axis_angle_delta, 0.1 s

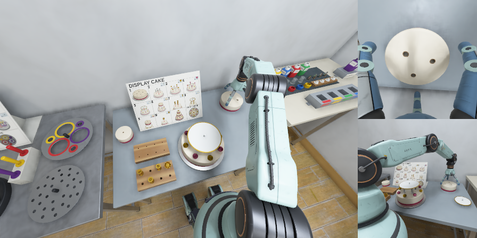R 573 -345 70, -1 0 -100, 41 91 0, 142, tips 0 -93 140, 80 46 140, -81 46 140. Base. Camera 43 191 746, 55 -15 -82, -27 -96 0

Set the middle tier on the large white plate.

position: 0.0 0.0 -1.3; rotation: -0.47 -0.87 -0.11 0.1; thumb: 0.0 0.0 -0.1; index: 0.1 0.1 0.0; middle: 0.0 0.0 0.0
base: 0.0 0.0 0.0
